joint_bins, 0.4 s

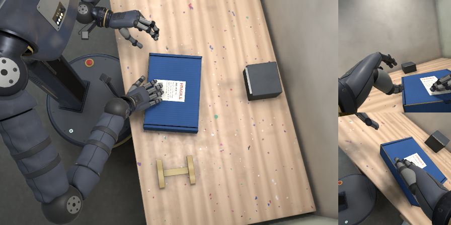R joints 49 51 -104 120 31 -39 52, 287 -99 78, -32 7 -94, 71 67 -19, 31, tips 56 104 74, 27 144 96, 3 155 99, -19 147 95, -40 125 83. L joints 15 38 -102 121 -76 -96 124, 309 80 182, 74 -27 -62, -68 -30 -67, 60, tips 15 -9 124, 24 -84 126, 6 -84 125, -10 -41 66, -21 -39 60. Torso joints 859. Base. Camera 472 -384 1266, -4 21 -98, 98 20 1

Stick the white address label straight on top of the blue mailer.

129 148 129 156 120 120 131 79 128 128 128 128 128 128 129 127 129 129 127 130 128 128 128 129 144 127 145 133 131 129 159 128 128 128 128 128 128 128 128 128 128 128 128 128 128 128 128 128 128 128
